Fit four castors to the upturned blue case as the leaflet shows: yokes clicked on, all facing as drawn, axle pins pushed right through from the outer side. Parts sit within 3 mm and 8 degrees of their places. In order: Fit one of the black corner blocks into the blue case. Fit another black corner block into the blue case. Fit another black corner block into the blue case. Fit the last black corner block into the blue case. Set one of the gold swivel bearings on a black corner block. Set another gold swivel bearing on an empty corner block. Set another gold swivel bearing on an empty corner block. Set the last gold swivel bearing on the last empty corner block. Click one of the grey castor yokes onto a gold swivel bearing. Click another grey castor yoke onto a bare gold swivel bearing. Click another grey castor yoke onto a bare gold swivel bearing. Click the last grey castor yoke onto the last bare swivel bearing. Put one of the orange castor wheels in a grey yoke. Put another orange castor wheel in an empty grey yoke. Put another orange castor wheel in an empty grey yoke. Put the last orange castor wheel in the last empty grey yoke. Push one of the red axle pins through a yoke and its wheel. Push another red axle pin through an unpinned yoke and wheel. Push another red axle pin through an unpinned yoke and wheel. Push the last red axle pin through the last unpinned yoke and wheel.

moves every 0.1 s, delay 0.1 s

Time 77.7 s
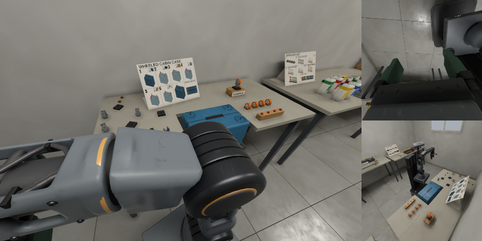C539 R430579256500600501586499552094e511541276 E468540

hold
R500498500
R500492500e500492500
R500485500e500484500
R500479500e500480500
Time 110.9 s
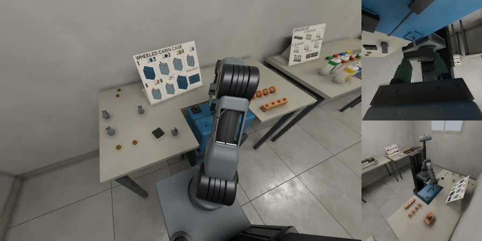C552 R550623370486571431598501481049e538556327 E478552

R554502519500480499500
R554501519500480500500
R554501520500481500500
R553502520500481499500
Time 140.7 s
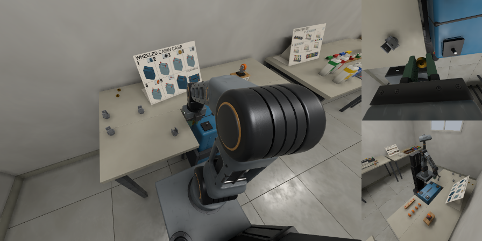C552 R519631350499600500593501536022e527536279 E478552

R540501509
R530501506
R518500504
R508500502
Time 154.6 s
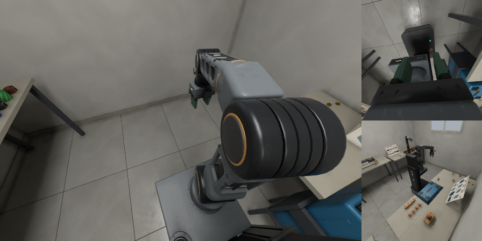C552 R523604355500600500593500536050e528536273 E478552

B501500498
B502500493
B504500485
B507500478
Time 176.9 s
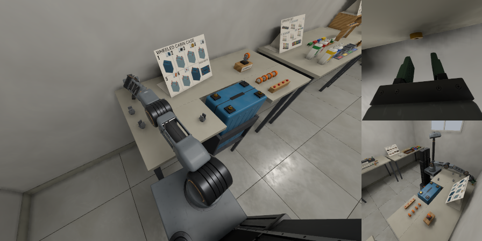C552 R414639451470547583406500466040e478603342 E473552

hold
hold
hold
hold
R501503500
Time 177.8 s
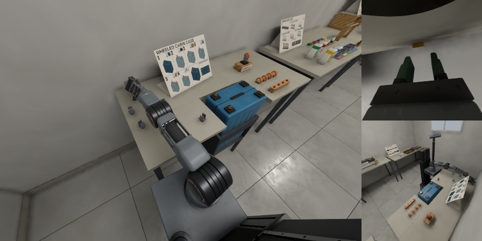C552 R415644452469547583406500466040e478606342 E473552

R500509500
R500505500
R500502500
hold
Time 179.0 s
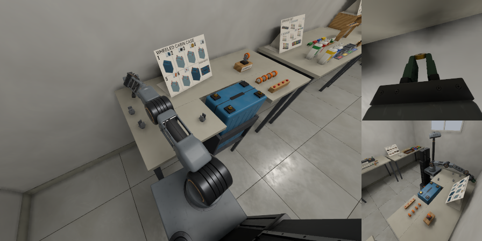C552 R416632451470547583406500466021e479596341 E473552

R530464487500506499500
R540476482500507499500
R548490479499509500500
R551497478499510500500
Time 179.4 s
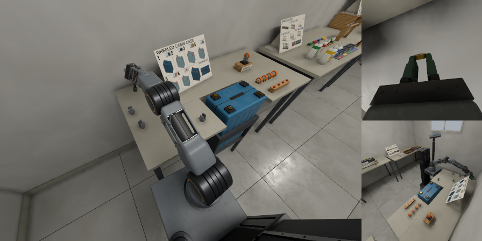C552 R432616444478546586403500475021e489569332 E473552

R552500477499510500500
R553502477499510500500
R553502478499510500500
R552501478500510499500
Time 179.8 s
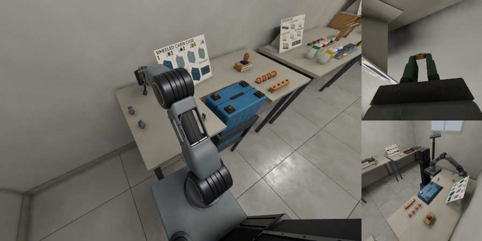C552 R452616435489547588401500488021e496558325 E473552

R553501477500510499500
R553501478499510500500
R554501481499511500500
R554501483500511500500
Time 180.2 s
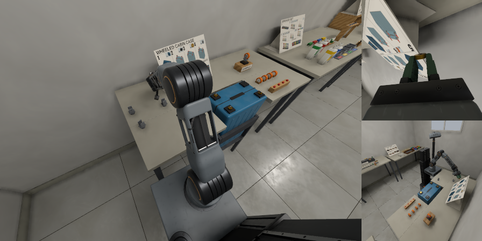C552 R475616425502547588400500502021e505548316 E473552

R555501485500511500500
R556501488500511500500
R557501491500511499500
R558500494500511499500
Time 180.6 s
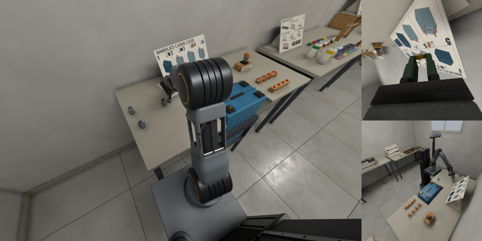C552 R499616418516547587402499518021e513543309 E473552

R558500497499512500500
R557501500499512500500
R557501503500511500500
R557500507500511500500
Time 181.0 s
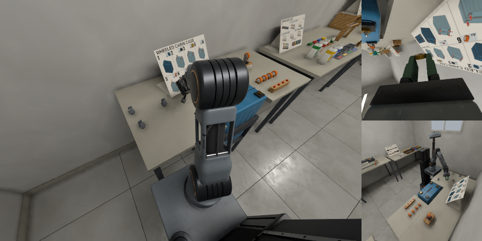C552 R524616416530547583406500534021e519542307 E473552

R556500509500512500500
R555501512500512499500
R555500515500511499500
R554500518500510500500
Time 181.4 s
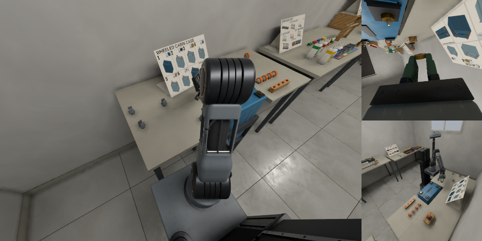C552 R549616419544547576413500550021e525544312 E473552

R553500520501510500500
R553500521501511500500
R553500521500511499500
R552500521500510499500
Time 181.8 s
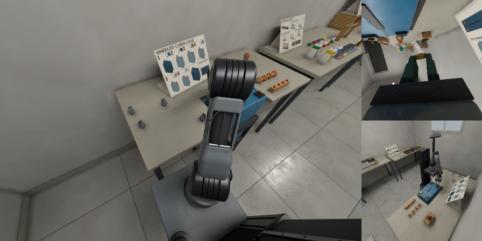C552 R573616427555547569422500563021e531549321 E473552

R552501521500510500500
R552504521501510500500
R551507521501510499500
R545513519500509499500
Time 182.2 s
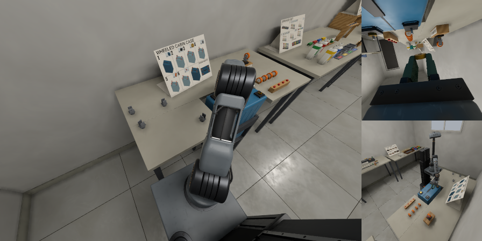C552 R596617436565547559433500574021e540560332 E473552

R536519516500507500500
R523519510501505500500
R510515504
R502508501
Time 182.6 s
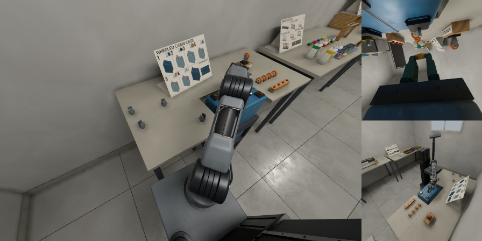C552 R612624442572547551442500581021e547574341 E473552

R500503501
hold
hold
hold
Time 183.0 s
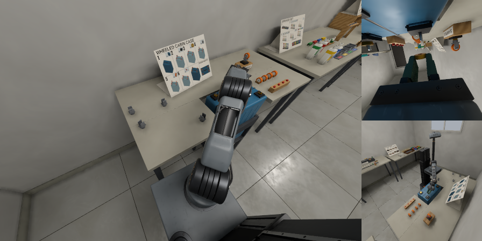C552 R612626442572547551442500582021e548575342 E473552

R503502503
R506504506
R510506510
R512507512
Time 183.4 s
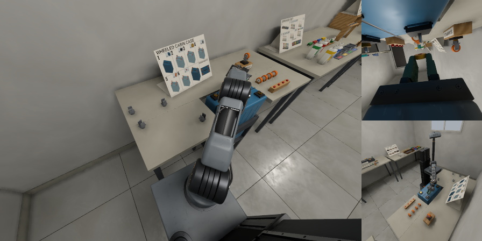C552 R614627444572547551442500582021e548577343 E473552

R511510511
R508511508
R504511504
R501510501
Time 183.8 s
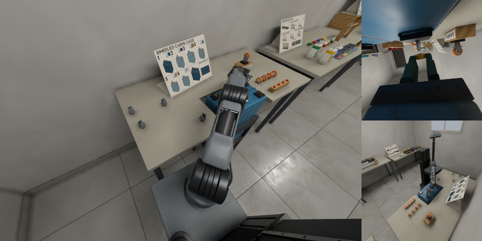C552 R619632448572547551442500582021e551587347 E473552

R500510500
R499512500
R500512501
R500508500
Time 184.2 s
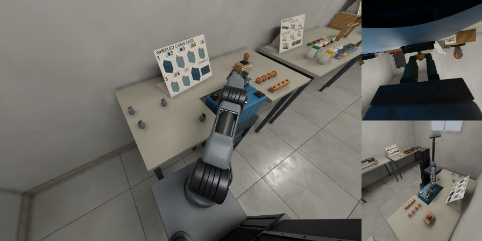C552 R619636448572547551442500582021e552589347 E473552

R500504500
hold
hold
R500501500499500500518
hold
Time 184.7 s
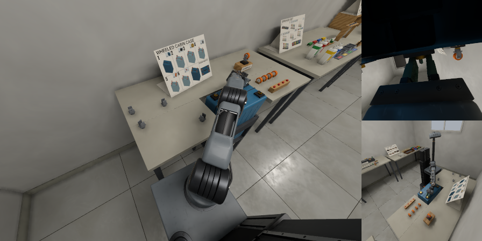C552 R619638448572547551442500581021e552590348 E473552

hold
hold
hold
hold
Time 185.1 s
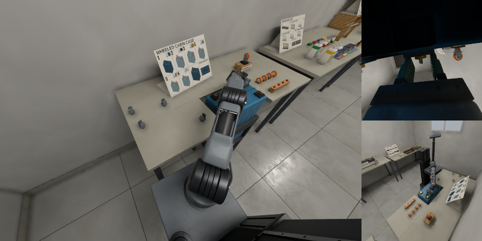C552 R619638448572547551442500581039e552590348 E473552

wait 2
R500494500
R500488500500500500511
R497482500
R492481498500498501500
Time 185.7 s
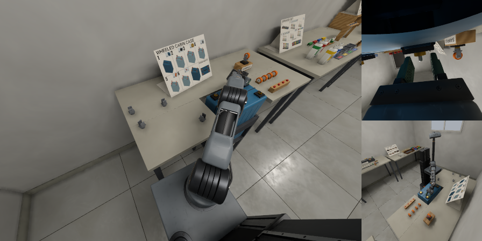C552 R619635448572547551442500581039e552589347 E473552

R479485494499495502500
R466491489498492502500
R455496487497490503500
R451499485497490504500
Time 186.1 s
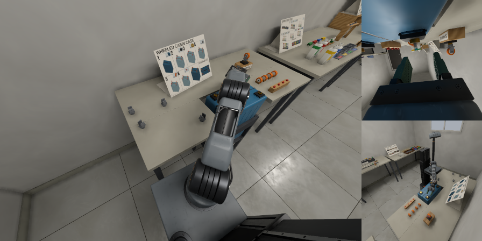C552 R610629446567549556436500577050e548577343 E473552

R449500484497489503500
R448501484496488503500
R447502484496488504500
R448502484496488503500
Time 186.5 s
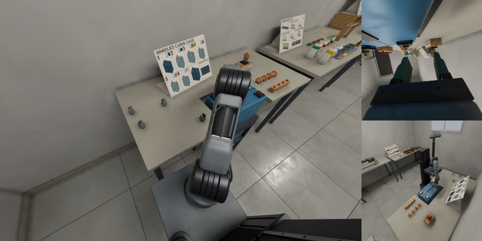C552 R587629439555555563424500565050e539563335 E473552

R448501483496489503500
R448501483496489503500
R448502484495488503500
R448502484495488502500
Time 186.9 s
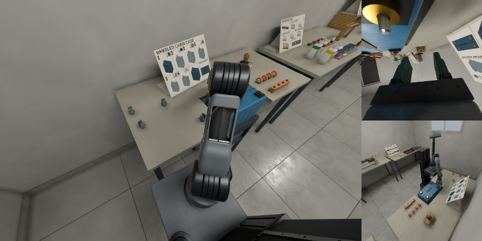C552 R562629431539561569413500549050e530552326 E473552

R448501484496488502500
R448501483496488502500
R448502483495488502500
R447502483495488502500
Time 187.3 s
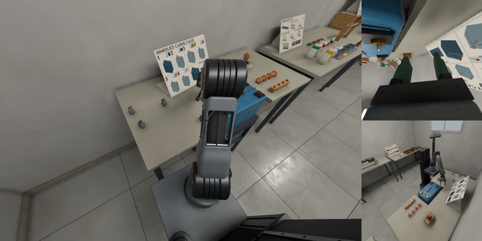C552 R542629425526566571406500535050e525548320 E473552

R448501483495488501500
R448501483495488501500
R448501484496488501500
R447501484496488501500
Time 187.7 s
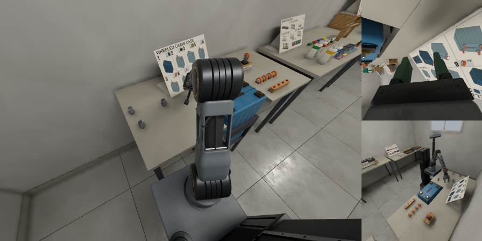C552 R519630417513571569402500517050e520545315 E473552

R447501483495488501500
R448501482495488500500
R448502482495488500500
R448502483495488500500
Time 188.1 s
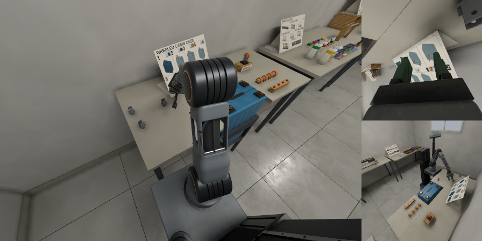C552 R496630410500576565400500500050e514544311 E473552

R448501483495488500500
R448501483495488500500
R448501483496488499500
R448501482496488499500
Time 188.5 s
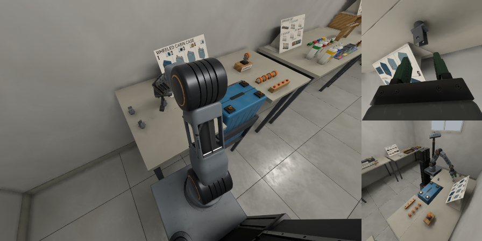C552 R473630403489581558402500482050e509544310 E473552

R448500482495488499500
R449501482495488499500
R449502482496488499500
R450502482496489499500
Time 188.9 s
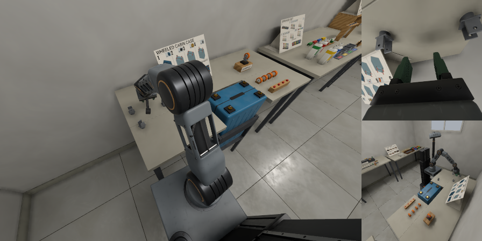C552 R450631395481585550407500464050e501546310 E473552

R453501484496489499500
R459502486496490499500
R472503490497493499500
R483503494499496499500
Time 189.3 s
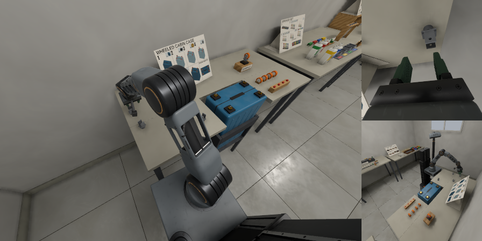C552 R430631388476588541414500450050e493550311 E473552

R492501498
hold
hold
hold
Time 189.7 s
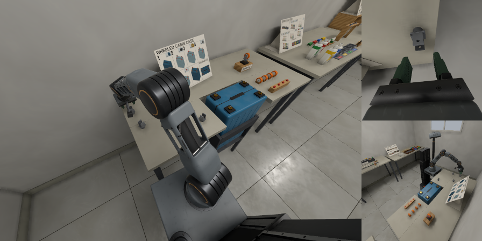C552 R425632386475588540415500447050e491552312 E473552

hold
R502506500500501500500
R503514499500503500500
R502522499
R500525500500501500460
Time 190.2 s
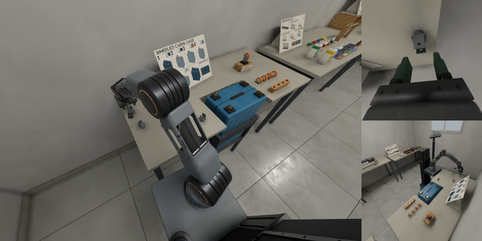C552 R426635386476588540414500448050e490552312 E473552

R500523500500500500460
R500516500500500501460
R501508500
R501502500500500500460
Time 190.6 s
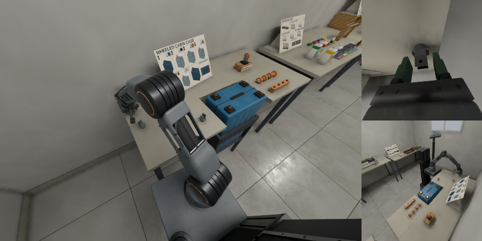C552 R425645386476588540414500449044e488555315 E473552

R500500500500500500465
hold
hold
hold
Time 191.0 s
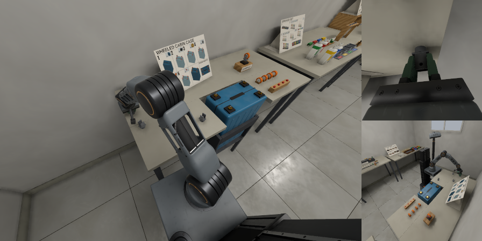C552 R426645386476588540414500449024e487556315 E473552

hold
R500493500
R500485500
R503472500
R507463501500501500500
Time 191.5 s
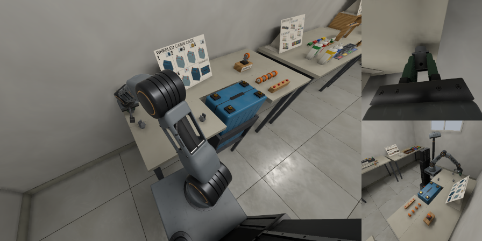C552 R426641386476588540414500449024e488554314 E473552

R518461503500504500500
R529465505500507499500
R541476507500509499500
R549488509499511500500
